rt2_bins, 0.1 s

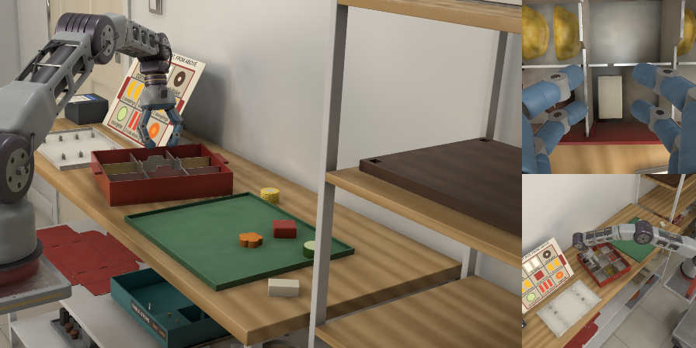R 865 404 91, -8 -34 -94, -97 23 -1, 41, tips 18 -29 147, 18 28 147, -18 28 147, -18 -29 147. Base. Camera -50 -1326 657, 55 77 -31, 82 -57 4

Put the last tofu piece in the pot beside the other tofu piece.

0 127 122 128 128 128 124 171 128 128 128 128 129 128 128 129 128 128 128 128 128 128 128
